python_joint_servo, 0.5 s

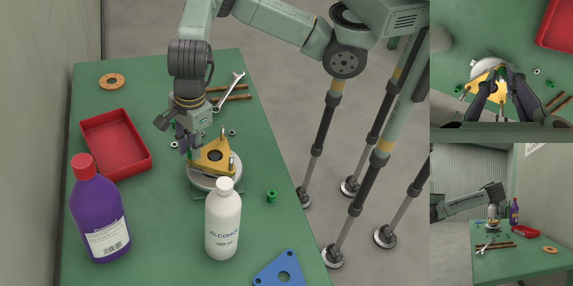R joints 35 109 -80 100 -70 97 45, 689 153 118, 0 0 -100, 39 -92 0, 20. Torso joints 512. Base. Camera 847 765 816, -22 -64 -73, -95 31 2
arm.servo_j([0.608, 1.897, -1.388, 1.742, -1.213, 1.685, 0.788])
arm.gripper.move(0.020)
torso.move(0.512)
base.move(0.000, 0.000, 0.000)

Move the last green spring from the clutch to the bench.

arm.servo_j([0.546, 1.953, -1.375, 1.559, -1.179, 1.757, 0.743])
arm.gripper.move(0.016)
